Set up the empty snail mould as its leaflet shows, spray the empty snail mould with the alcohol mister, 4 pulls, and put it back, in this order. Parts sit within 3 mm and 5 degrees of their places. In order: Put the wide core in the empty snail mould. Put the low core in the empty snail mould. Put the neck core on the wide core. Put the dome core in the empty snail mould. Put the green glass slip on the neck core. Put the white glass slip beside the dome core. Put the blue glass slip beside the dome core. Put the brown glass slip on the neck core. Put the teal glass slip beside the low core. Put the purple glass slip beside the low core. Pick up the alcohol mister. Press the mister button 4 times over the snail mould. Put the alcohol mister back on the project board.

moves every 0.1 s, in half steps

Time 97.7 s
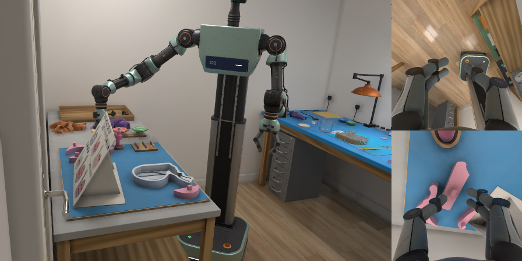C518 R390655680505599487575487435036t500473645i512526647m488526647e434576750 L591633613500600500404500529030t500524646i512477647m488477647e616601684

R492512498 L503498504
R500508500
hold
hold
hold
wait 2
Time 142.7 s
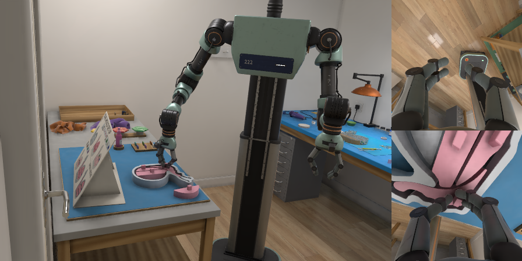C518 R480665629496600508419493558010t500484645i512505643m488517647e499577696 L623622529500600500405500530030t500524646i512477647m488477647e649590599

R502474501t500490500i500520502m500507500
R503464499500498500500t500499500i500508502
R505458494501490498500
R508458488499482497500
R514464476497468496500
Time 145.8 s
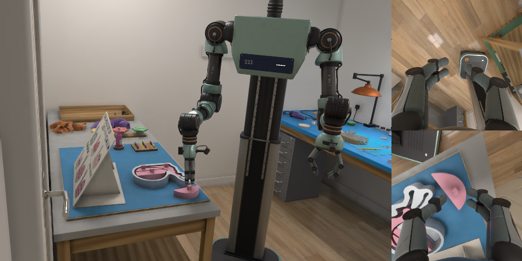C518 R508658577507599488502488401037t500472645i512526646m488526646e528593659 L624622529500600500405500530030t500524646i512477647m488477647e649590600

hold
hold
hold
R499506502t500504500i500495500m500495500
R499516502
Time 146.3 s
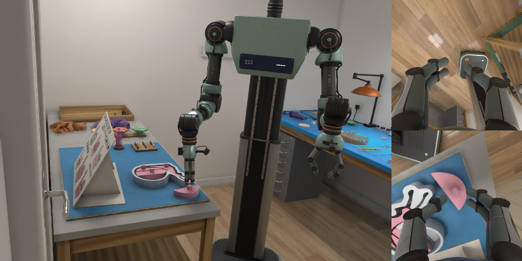C518 R507659577507599489503488401033t500474645i512524646m488524646e527593659 L624622529500600500405500530030t500524646i512477647m488477647e649590599

R500526500498500499500t500504500i500495500
R500532500t500504500i500495500m500495500
R499530502t500504500i500495500
R499520502t500504500i500495500m500496500
Rt500504500i500495500m500495500
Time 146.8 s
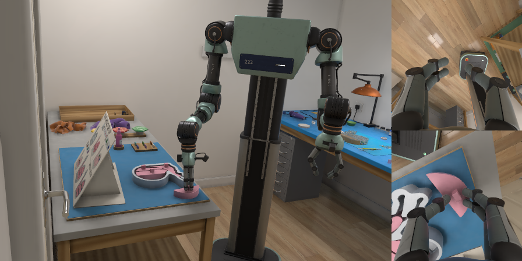C518 R507666577507599488503488401020t500480645i512517647m488518646e527593658 L624622529500600500405500530030t500524646i512477647m488477647e649590599

Rt500504500i500495500
Rt500504500i500495500m500495500
Rt500504500i500495500m500495500
Rt500504500i500495500m500495500
Rt500504501i500495500m500495500
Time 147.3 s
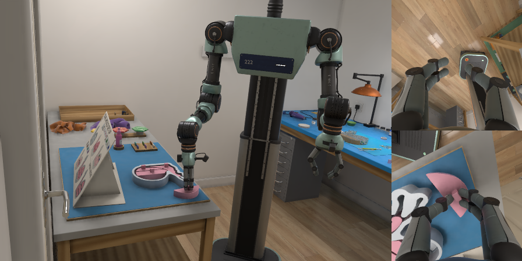C518 R507666577507599488503488401008t500486645i512511647m488511647e527593658 L624622529500600500405500530030t500524646i512477647m488477647e649590600

Rt500504501i500500499m500495500
Rt500499500i500500499m500495500
Rm500495500
Rt500510496i500490497m500495497
Rt500520491i500484494m500489494
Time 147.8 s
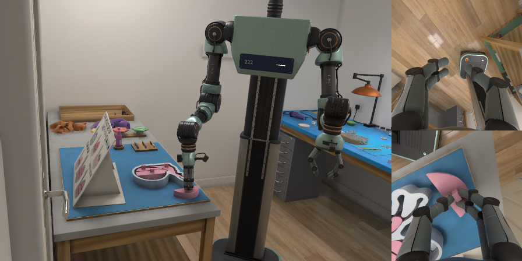C518 R507666577507599488503488401002t500489645i512510647m488504645e527593658 L624622529500600500405500530030t500524646i512477647m488477647e649590600

Ri500484494m500490494
Ri500483493
Rt500516492i500481491m500496498
R501494503t500517492i500480491m500497499
R501486503t500517491i500479490
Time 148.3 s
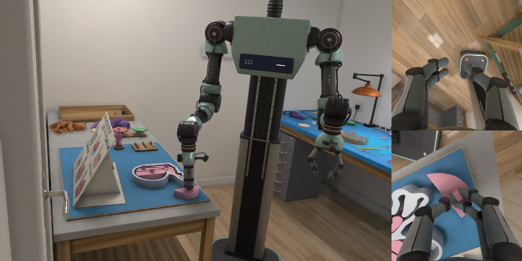C518 R507666577507599488503488401000t500491644i512511647m488500643e527593659 L624622529500600500405500530030t500524646i512477647m488477647e649590600

R500474500t500517491
R500464500t500518490i500478489m500496498
R499456502
R497452505t500520489i500476488m500494498
R486452511500502500500t500522488i500474487m500493497
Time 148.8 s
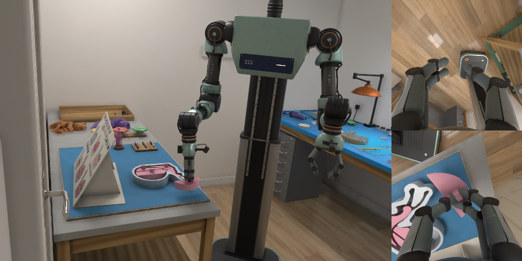C518 R507655577507599488503487401000t500492644i512511647m488500643e527593660 L624622529500600500405500530030t500524646i512477647m488477647e649590600

R468454520500504500500m500494497
R447460532500506500500i500473486
R428468543500506500500
R413476551500508500500t500521488i500474486m500490494
R404482556500510500500
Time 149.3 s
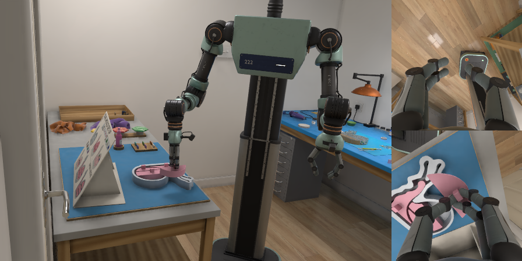C518 R489646587506599487497487401000t500492644i512511647m488498643e508589671 L624622529500600500405500530030t500524646i512477647m488477647e649590599

R405490554500510500500
R410496552500510500500
R427508545500508500500
R443518535500506500500
R465526521
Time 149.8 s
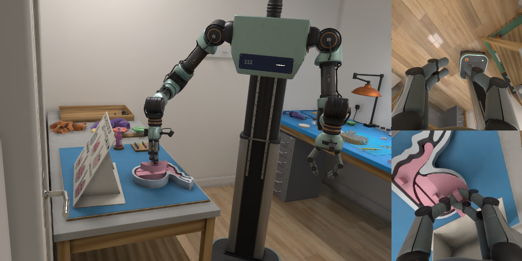C518 R468649599505599487489488401000t500492644i512511647m488498642e485575682 L623622529500600500405500530030t500524646i512477647m488477647e649590599

R486528511
R497520505
R501512503
R502506501
hold
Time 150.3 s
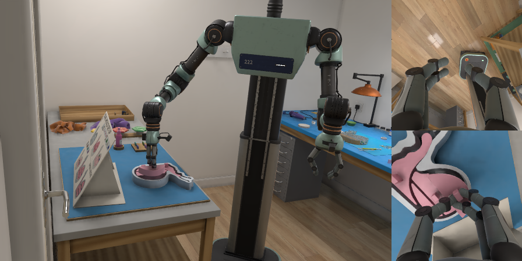C518 R467654600505599487489487401000t500492644i512511647m488498642e486576682 L623622529500600500405500530030t500524646i512477647m488477647e649590599

hold
hold
R502496501500502500500
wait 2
Rt500520489i500473485
R501498503
R501500503
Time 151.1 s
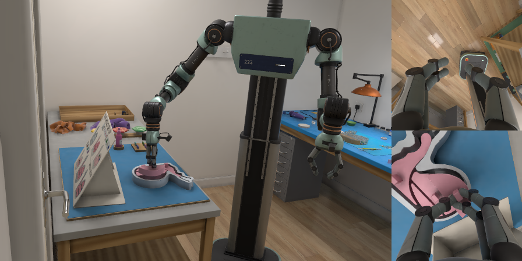C518 R467654600505599487489488401000t500492644i512511647m488498642e486576682 L623622529500600500405500530030t500524646i512477647m488477647e649590599

R503504504499502497500
R504512502498506495500
R504520502499506493500
R502528501
R502534501
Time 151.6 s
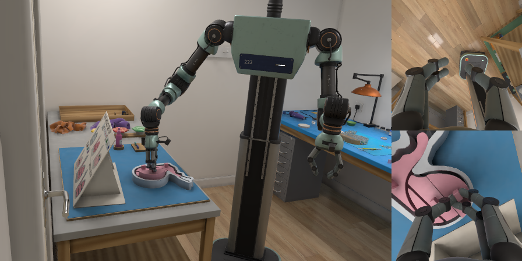C518 R467660600509599486485487402000t500492644i512511647m488498642e488578680 L623622529500600500405500530030t500524646i512477647m488477647e649590599

R502532501
R504524502
R501514503
R501508503
hold
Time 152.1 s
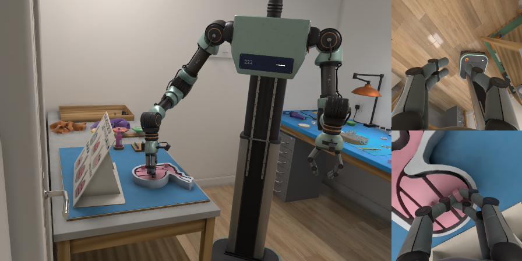C518 R467665600509599486485487402000t500492644i512511647m488498642e491581678 L623622529500600500405500530030t500524646i512477647m488477647e649590599

hold
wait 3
R502500501
R502500501500502500500
R500500500
R500500500500502500500
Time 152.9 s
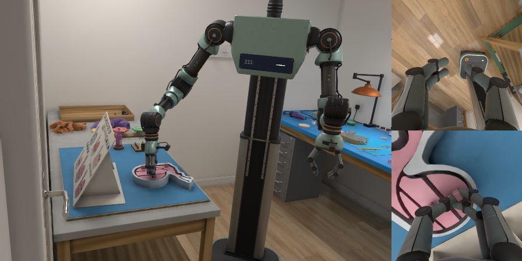C518 R467665600509599486484487402000t500492644i512511647m488498642e491581677 L624622529500600500405500530030t500524646i512477647m488477647e649590599

R500500500i500472484
R500500500
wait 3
Rt500519490
hold
hold
R500502500t500510496i500485494m500496498
Rt500501500i500499500m500500501
Rt500499500i500501500m500502500
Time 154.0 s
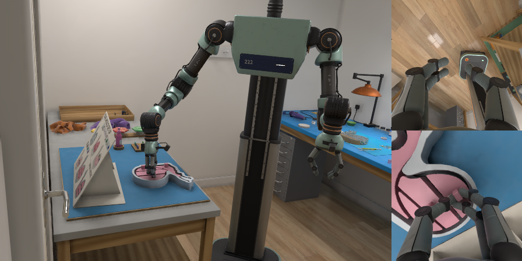C518 R467665599509599486484487402000t500491645i512511647m488498642e491581677 L624622529500600500405500530030t500524646i512477647m488477647e649590599

Rt500498500i500503500m500503500
R502502501t500497499i500503499m500504499
Rt500491500i500507499m500513501
R502496501t500487500i500508499m500520503
R503488504t500486501i500505500m500522504
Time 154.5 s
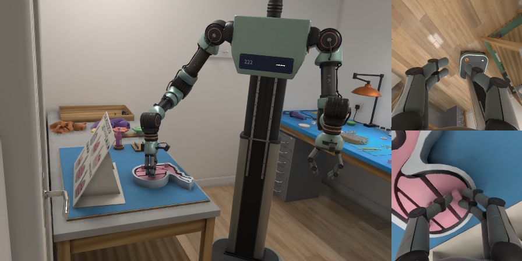C518 R467665599509599486484487402019t500480644i512520646m488513644e491581677 L623622529500600500405500530030t500524646i512477647m488477647e649590599

R503478504t500490501m500511503
R501466503t500499501m500503502
R496454505t500503501i500499500
R488446507
R476440513t500503500
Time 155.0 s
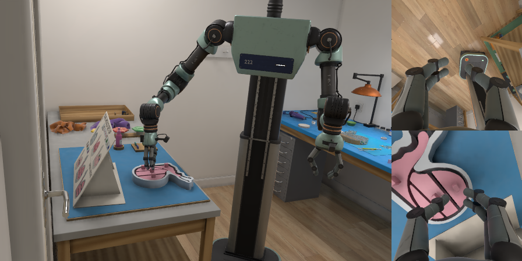C518 R466656600508599486484487402026t500478646i512520647m488520647e485576681 L624622529500600500405500530030t500524646i512477647m488477647e649590599

R463434518
R457440521
R454444522
R465460518
R478472514
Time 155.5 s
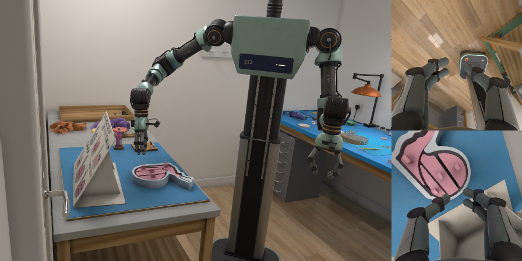C518 R454640605509599486484487402024t500479645i512520647m488520647e468557686 L623622529500600500405500530030t500524646i512477647m488477647e649590599

R492486507
hold
hold
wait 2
B500500497
B499500487
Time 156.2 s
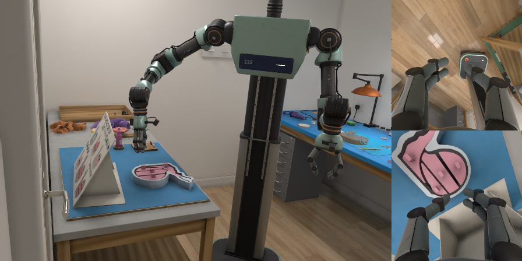C518 R453640606509599486483487402024t500479645i512520647m488520647e467555687 L623622529500600500405500531030t500524646i512477647m488477647e649590599

B499501472
R501498503 B498501459
B497502447
B496502437
B497502431
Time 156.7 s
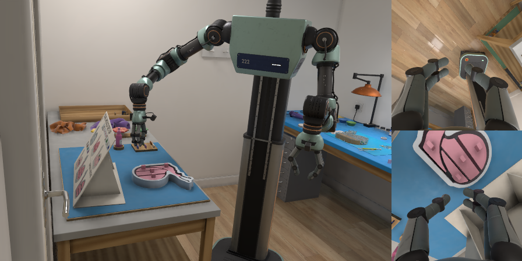C518 R448640631506599485467488406024t500479645i512520647m488520647e475555708 L602622526500600500411500546030t500524646i512477647m488477647e640590591

B497502429
B496502427
B496502430
B497502437
B498502446
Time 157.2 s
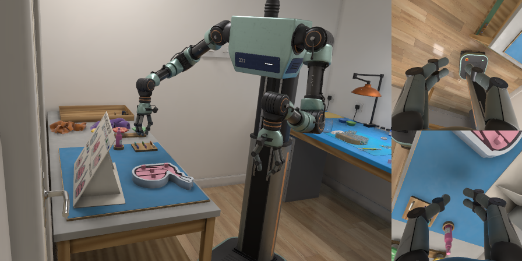C518 R448640670502599483444487418024t500479645i512520647m488520647e494555738 L570622529500600500426500568030t500524646i512477647m488477647e623590582

B498501458
B498501469
B499500484
hold
hold
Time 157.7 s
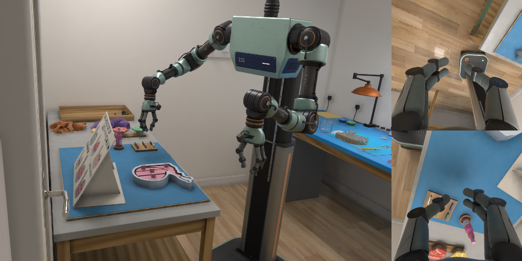C518 R451640684500599483436487424024t500479645i512520647m488520647e503555747 L558622532500600500433500575030t500524646i512477647m488477647e616590580

R502498501 B500500500
R498500513502504501500
R496506527502512501500
R491516551504522502500
R486526571508528502500
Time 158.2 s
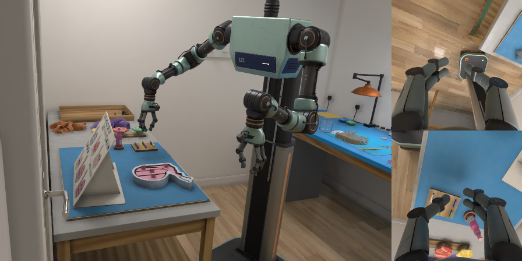C518 R449642690498599485430488430024t500479645i512520647m488520647e502551750 L558622532500600500433500575030t500524646i512477647m488477647e616590580

R480536588510536503500
R477546598509540504500
R478550592506538505500
R482552578506534505500
R488550558505524504500
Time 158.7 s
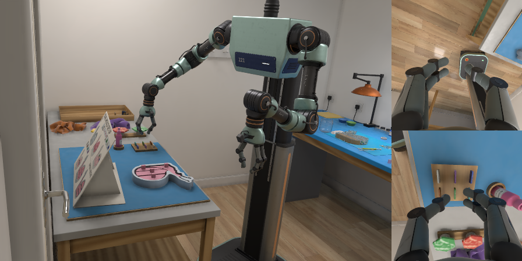C518 R443655714492600494411490456024t500479645i512520647m488520647e505552751 L558622532500600500433500574030t500524646i512477647m488477647e616590580

R493542537503514504500
R498528517503508504500
R503514504
hold
R504500500500500500500
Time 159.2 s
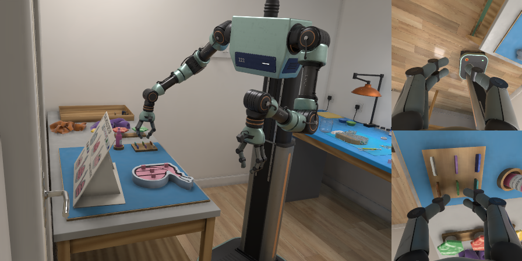C518 R442662719490599496408489463024t500479645i512520647m488520647e508559748 L558622532500600500433500574030t500524646i512477647m488477647e616590580

hold
hold
hold
R498504499t500505500i500495500m500495500
R496512498
R496520498t500505500i500495500m500494500
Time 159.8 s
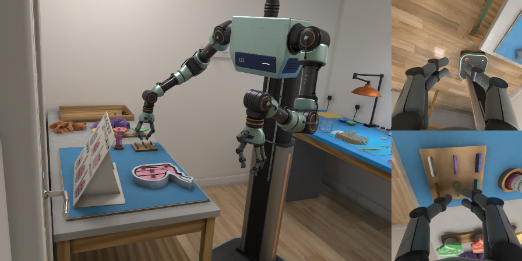C518 R441664719490599496408490463017t500482645i512517647m488517647e508561746 L558622532500600500433500574030t500524646i512477647m488477647e616590580

R496528498t500505500i500495500m500494500
R499524497t500505500i500495500m500494500
R501516498t500505500i500495500m500494500
R503508499t500505500i500495500m500494500
Rt500505500i500495500m500494500
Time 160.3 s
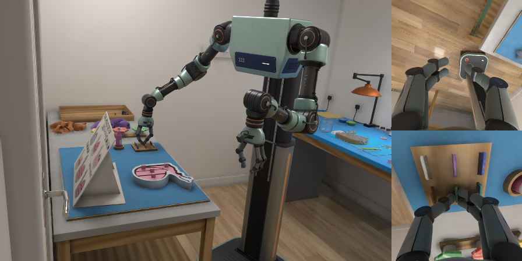C518 R440670719490599496408490463003t500489646i512510647m488509647e509566741 L558622532500600500433500574030t500524646i512477647m488477647e616590580

Rt500501500i500495500m500499499
Rt500503499i500498499m500497498
R502492501t500507497i500496498m500494497
R502484501t500511494i500493496m500491496
R502472501t500511494m500490496
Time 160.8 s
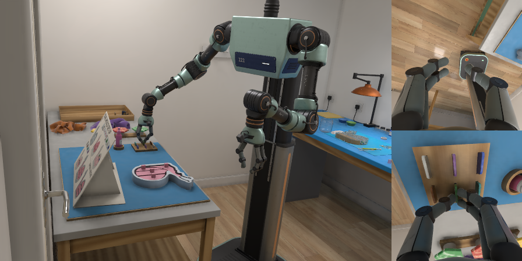C518 R440668719490599496408489463000t500491646i512508647m488508647e509565742 L558622532500600500433500574030t500524646i512477647m488477647e616590580

R503462499499498502500t500511495i500492496
R504454491500494500500
R509454478500490500500
R518458453501482498500i500493497
R525466430501472498500
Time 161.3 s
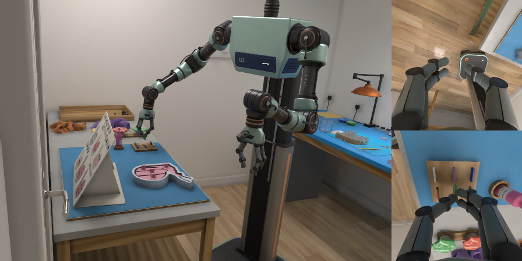C518 R442658713491599496411490455000t500491645i512508646m488507647e507557748 L558622532500600500433500574030t500524646i512477647m488477647e616590580

R531476408503462499500
R536484393503456499500
R538486385501452498500
R537488387501452498500
R538490385501452498500
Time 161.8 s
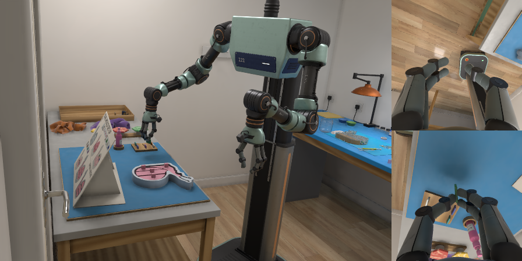C518 R452653682494600494440492421000t500491645i512508646m488507647e512571738 L558622532500600500433500574030t500524646i512477647m488477647e616590580

R538490383501452498500
R538492383501450498500
R537494387501452498500
R538494385498452499500
R538496385498452499500
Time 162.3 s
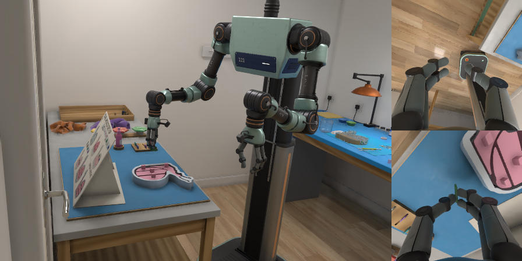C518 R461652650499600492481492402000t500491645i512508646m488507647e521588711 L558622532500600500433500574030t500524646i512477647m488477647e616590580

R538498385498452499500
R538500385498452499500
R536502389497452501500
R536504393497454501500
R532512406497460501500
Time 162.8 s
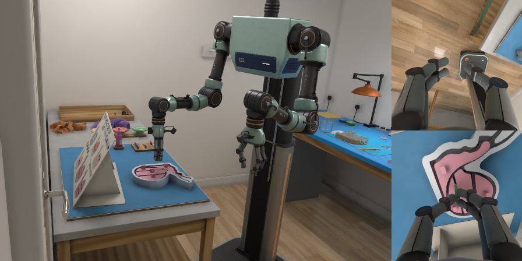C518 R471653619503600491525491404000t500491645i512508646m488507647e528591680 L558622532500600500433500574030t500524646i512477647m488477647e616590580

R524520427497468501500
R515526454497480501500
R509530478498490499500
R505524494
R502514501
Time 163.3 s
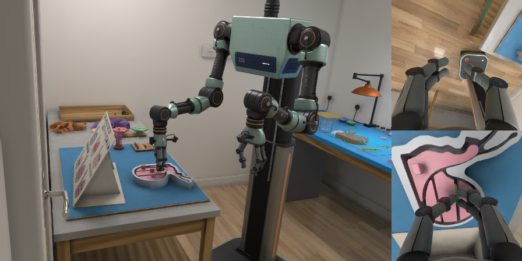C518 R474660610505599491538490408000t500491645i512508646m488507647e528589670 L558622532500600500433500574030t500524646i512477647m488477647e616590580

R501506503
hold
hold
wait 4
R499498502
hold
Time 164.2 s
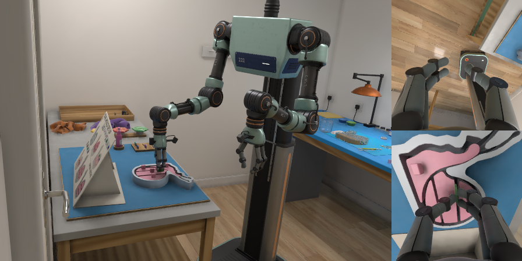C518 R473661610504599490537490408000t500491645i512508646m488507647e528589670 L559622532500600500433500574030t500524646i512477647m488477647e616590580

R501498503
R501498503
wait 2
R503500499
R504504497499498502500
R505510498
R504514500
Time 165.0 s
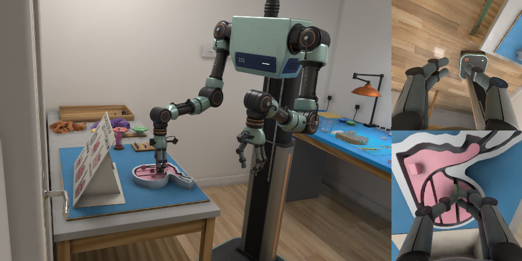C518 R474662610504599490538490408000t500491645i512508646m488507647e528589670 L558622532500600500433500574030t500524646i512477647m488477647e616590580

R502514501
R502510501
hold
hold
hold
hold
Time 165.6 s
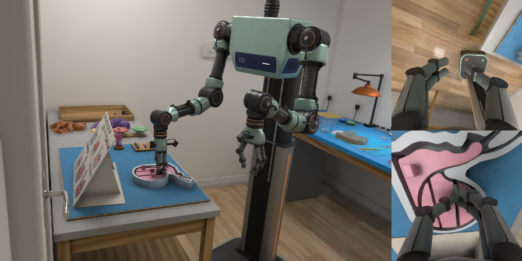C518 R474664610504599490538490408000t500491645i512508646m488507647e528589670 L559622532500600500433500574030t500524646i512477647m488477647e616590580

hold
R500500500t500506498i500496499m500495499
Rt500499500i500499500m500499500
R500500500t500499500i500501500m500501500
Rt500497499i500503499m500503499
R501496503t500497499i500504499m500504499
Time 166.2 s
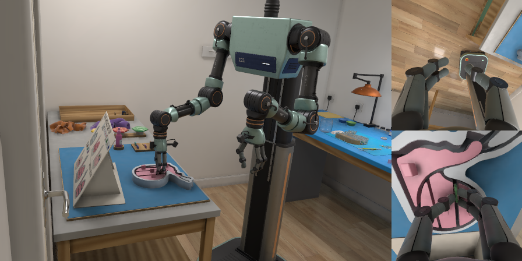C518 R474665609504599490538490408003t500489645i512509646m488509647e528589669 L558622532500600500433500574030t500524646i512477647m488477647e616590580

R501492503t500492500i500508500m500509500
R501488503t500491500i500509500m500510500
R501484503
R502474501t500497500i500504500
R500466504500502500500i500502501
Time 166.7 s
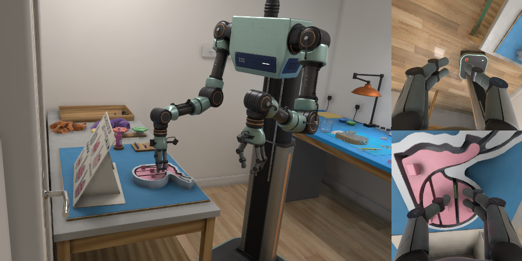C518 R474661610504599490538490408023t500479645i512519646m488519647e529589670 L558622532500600500433500574030t500524646i512477647m488477647e616590580

R498460517500508500500
R494462535501514498500
R491470560501524498500
R484478583503536499500
R483488600503544499500
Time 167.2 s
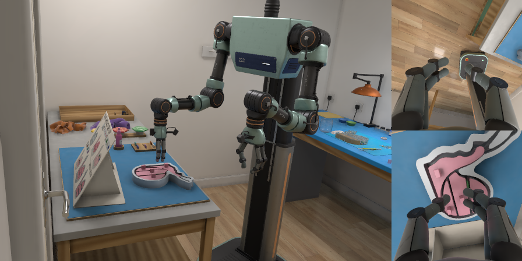C518 R472653619503599490524490404024t500479645i512520647m488520647e530591680 L559622532500600500433500574030t500524646i512477647m488477647e616590580

R480494610503548499500
R480498615503550499500
R479498612502550501500
R480500615502552501500
R480500615502552501500
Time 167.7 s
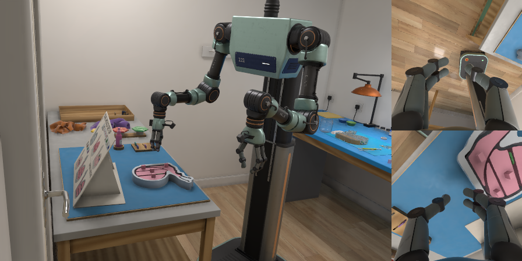C518 R467652649499600492479492403024t500479645i512520647m488520647e526589710 L558622532500600500433500574030t500524646i512477647m488477647e616590580

R480502615500550500500
R481504613500550500500
R480506615500552500500
R479506612499550502500
R481508613499550502500
